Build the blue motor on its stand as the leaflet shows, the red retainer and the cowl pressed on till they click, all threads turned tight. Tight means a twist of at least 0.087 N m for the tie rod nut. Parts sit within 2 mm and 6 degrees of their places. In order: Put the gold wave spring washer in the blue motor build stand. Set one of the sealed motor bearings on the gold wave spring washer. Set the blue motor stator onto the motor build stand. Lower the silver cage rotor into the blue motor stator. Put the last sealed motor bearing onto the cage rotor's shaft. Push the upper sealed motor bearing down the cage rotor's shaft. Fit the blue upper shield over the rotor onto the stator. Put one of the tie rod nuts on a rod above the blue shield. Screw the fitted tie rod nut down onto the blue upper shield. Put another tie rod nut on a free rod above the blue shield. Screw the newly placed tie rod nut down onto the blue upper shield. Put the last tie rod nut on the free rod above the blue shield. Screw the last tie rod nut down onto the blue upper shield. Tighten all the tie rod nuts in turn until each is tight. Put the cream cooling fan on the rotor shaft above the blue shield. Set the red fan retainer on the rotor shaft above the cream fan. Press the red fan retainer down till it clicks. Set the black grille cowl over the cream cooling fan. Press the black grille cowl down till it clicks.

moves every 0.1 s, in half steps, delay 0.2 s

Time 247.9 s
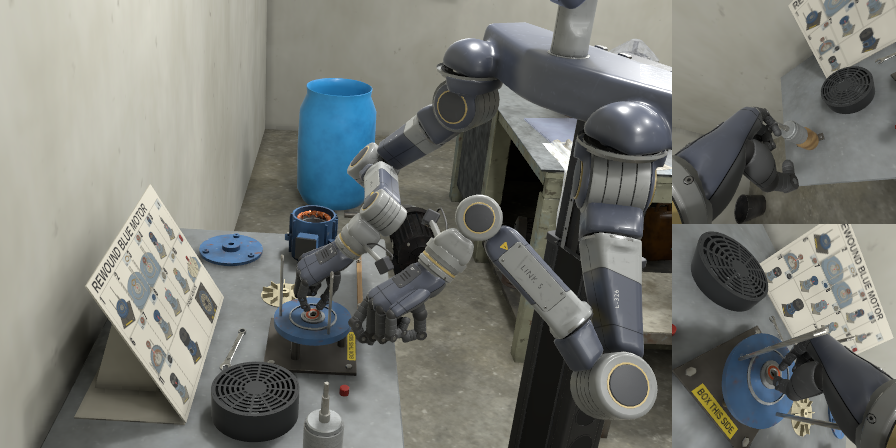C525 R501700579491597522406499467000t516536624i516558624m506544574r490540565l479539560e531657656 L530666497499600492596503527026t516481607i516425607m506456574r490460566l479461559e608663474

Rt499494502i499506502m500500502r500500502l500500501
hold
hold
R503504502
R503510502
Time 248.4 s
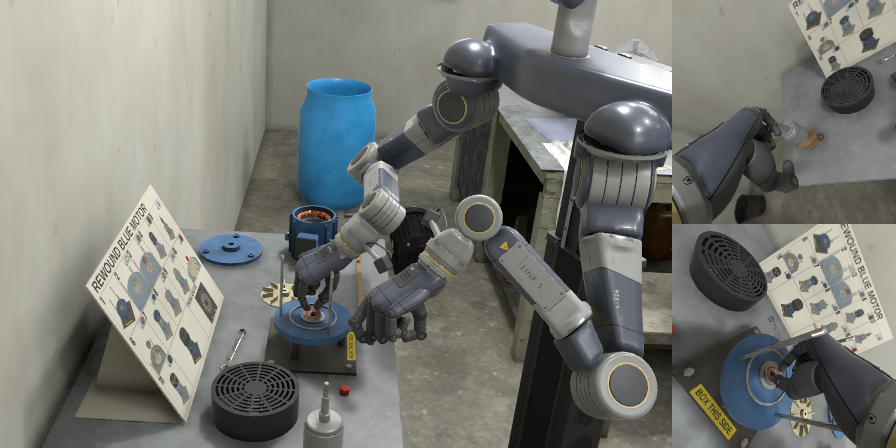C525 R501700580491597522406499467000t515537624i516557625m506544574r490540566l479539559e531657656 L530666497499600492596503527026t516481607i516425607m506456574r490460566l479461559e608663474

R502510501t500499500
R500510500
R502512501
R502516501
R502518501
